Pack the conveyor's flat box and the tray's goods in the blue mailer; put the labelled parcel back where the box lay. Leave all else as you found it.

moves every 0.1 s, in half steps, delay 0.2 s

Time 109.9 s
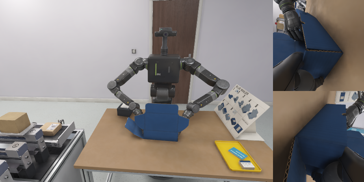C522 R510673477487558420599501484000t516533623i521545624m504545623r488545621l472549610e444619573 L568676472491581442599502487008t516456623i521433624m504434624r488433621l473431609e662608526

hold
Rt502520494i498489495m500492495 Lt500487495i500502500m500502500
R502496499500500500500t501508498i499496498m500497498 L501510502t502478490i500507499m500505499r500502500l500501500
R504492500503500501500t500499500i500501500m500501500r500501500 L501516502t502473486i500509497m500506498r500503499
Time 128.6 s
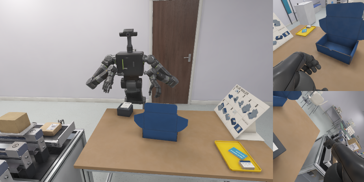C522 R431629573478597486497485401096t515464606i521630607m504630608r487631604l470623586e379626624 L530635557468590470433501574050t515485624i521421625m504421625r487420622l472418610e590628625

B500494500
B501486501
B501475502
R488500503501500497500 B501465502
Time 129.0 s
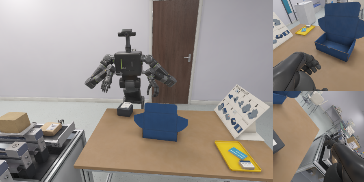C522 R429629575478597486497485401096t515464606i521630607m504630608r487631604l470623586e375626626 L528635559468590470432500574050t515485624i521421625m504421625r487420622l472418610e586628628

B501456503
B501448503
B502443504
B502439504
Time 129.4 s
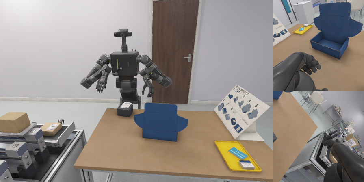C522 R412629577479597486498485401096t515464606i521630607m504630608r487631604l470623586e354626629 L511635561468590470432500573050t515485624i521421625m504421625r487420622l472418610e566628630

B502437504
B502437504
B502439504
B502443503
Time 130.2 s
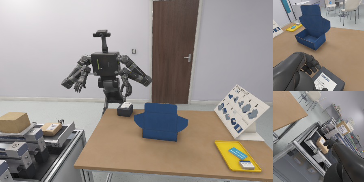C522 R365629581479597486500485401096t515464606i521630607m504630608r487631604l470623586e310626630 L464635567469590469430501572050t515485624i521421625m504421625r487420622l472418610e521628637

B501482501
B501492500
B505495500
B515489501
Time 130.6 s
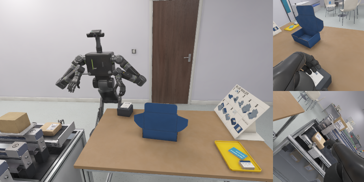C522 R351629581480597486500485401096t515464606i521630607m504630608r487631604l470623586e297626630 L451635568469590469430501571050t515485624i521421625m504421625r487420622l472418610e508628639

B526480502
B535472502
B543466502
B546464503
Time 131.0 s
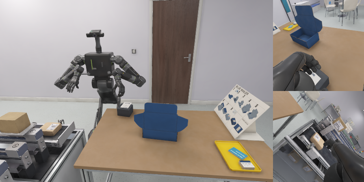C522 R347629574479597485501485401096t515464606i521630607m504630608r487631604l470623586e288626621 L446635562469590469430500571050t515485624i521421625m504421625r487420622l472418610e499628629

B545464503
B542466502
B537472502
B527480502
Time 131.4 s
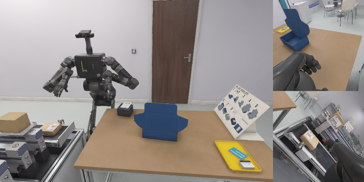C522 R330630557479597486501486401096t515464606i521630607m504630608r487631604l470623586e275626606 L430635545470590469429500571050t515485624i521421625m504421625r487420622l472418610e486628617

B517487501
hold
hold
hold
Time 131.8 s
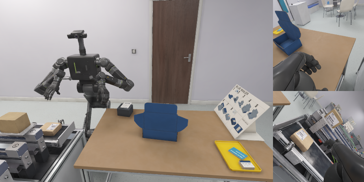C522 R319630545480597486502486401096t515464606i521630607m504630608r487631604l470623586e264626594 L419635533470590469429500570050t515485624i521421625m504421625r487420622l472418610e475628606

hold
hold
hold
hold
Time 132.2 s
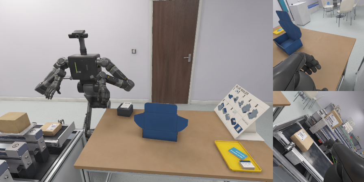C522 R321629546479597485502485401096t515464606i521630607m504630608r487631604l470623586e264626594 L420635535469590469429500570050t515485624i521421625m504421625r487420622l472418610e475628606

hold
hold
R505512459i500499500r500498502l500501499
R510526415t500503503i500498502m500499501
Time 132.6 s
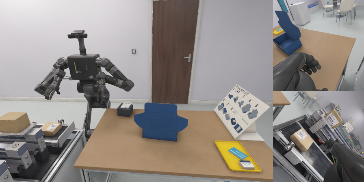C522 R320629546479597485502485401096t515464606i521630607m504630608r487631604l470623586e264626594 L420635534470590469429500570050t515485624i521421625m504421625r487420622l472418610e475628606

R514532399t500502502m500498502
R514534399499502498500t500503502i500499501m500499501
R515534398t500500499m500499501
R515530398497500499500t500499500e532490468
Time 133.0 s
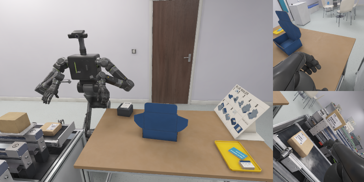C522 R323635528479597486501486401096t515466608i521628609m504629609r487629606l470624585e269626590 L420635534470590469429500570050t515485624i521421625m504421625r487420622l472418610e475628606

R517530399t500499500e535486466
R515532398e542486466
R515532398497502499500e548486464
R515530408
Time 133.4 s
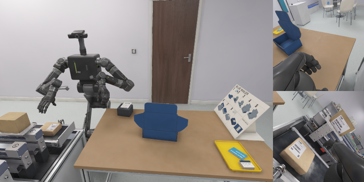C522 R326642506479597486501486401096t515465608i521628609m504628610r487629606l470624585e278623582 L420635534470590469429500570050t515485624i521421625m504421625r487420622l472418610e475628606

R509518444
hold
hold
hold
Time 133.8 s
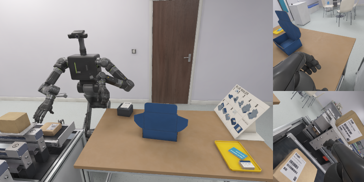C522 R329648490479597486500486401096t515465608i521628609m504628610r487629606l470624585e285621577 L420635534469590469429500570050t515485624i521421625m504421625r487420622l472418610e475628606

R498498501498500501500
hold
R499514503
R499542503
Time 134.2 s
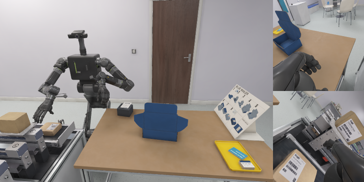C522 R328648490479597485500485401096t515465608i521628609m504628610r487629606l470624585e285621577 L420635534469590469429500570050t515485624i521421625m504421625r487420622l472418610e475628606

R498558504
R498554504
R499544503499502498500
R499536503
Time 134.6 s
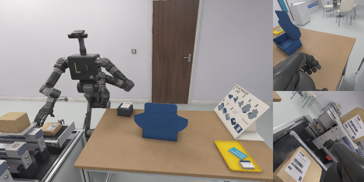C522 R329657490478597485500485401096t515465608i521628609m504628610r487629606l470624585e286625580 L420635534469590469429500570050t515485624i521421625m504421625r487420622l472418610e475628606

R499534503500500500500
R497534502
R498524501
hold
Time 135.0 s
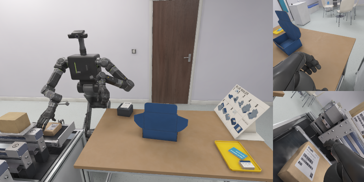C522 R329665490479597485499485401096t515465608i521628609m504628610r487629606l470624585e287627581 L420635534469590469429500570050t515485624i521421625m504421625r487420622l472418610e475628606

R498500501
hold
hold
hold
hold
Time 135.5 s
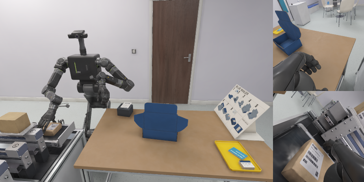C522 R329668490479597485499485401096t515465608i521628609m504628610r487629606l470624585e287628582 L420635534469590469429500570050t515485624i521421625m504421625r487420622l472418610e475628606

R498496504
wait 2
R497498502
hold
Rt500503503i500498502m500498502r500497502l501497503
R498498501t500505505i500495504m500496504r500495504l501495505
Rt500505504i500495504m500495504r500495504
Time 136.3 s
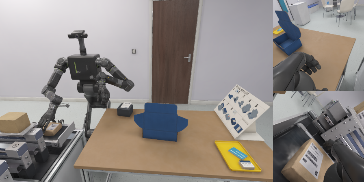C522 R328668491479597485499485401096t515466609i521627609m504628610r487628607l470623586e287628582 L420635534469590469429500570050t515485624i521421625m504421625r487420622l472418610e475628606

Rt500504503i500495504m500495504r500496504l501498502
Ri500496503m500495504r500496504l501499502
Rt500502501i500496504m500495504r500495504
Rt500502501i500496504m500495504r500494504l500497503
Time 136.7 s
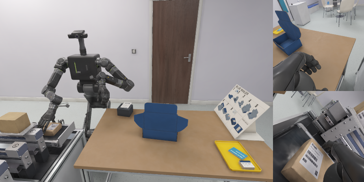C522 R328668491479597485499485401096t515471613i521622614m504622615r488623611l471619590e287628582 L420635534469590469429500570050t515485624i521421625m504421625r487420622l472418610e475628606

Rt500503502i500494504m500495504r500494504l500496504
Rt500503502i500492505m500495504r500494503l500496504
Rt500503502i500496501m500494503r500494503l500496504
Rt500504502m500493503r500495503l500495504
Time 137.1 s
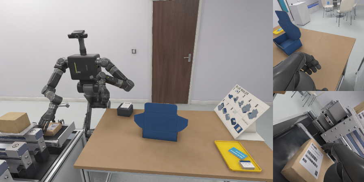C522 R328668490479597485499485401096t515475616i521616618m504616621r488616617l471616594e287628582 L420635534469590469429500570050t515485624i521421625m504421625r487420622l472418610e475628606

Rt500504502m500494503l500495504
Rt500504502i500501499m500495502r500496502l500496503
Rt500504502i500502499m501500500r500495502l500496503
Rt500503502i500503499l501493504
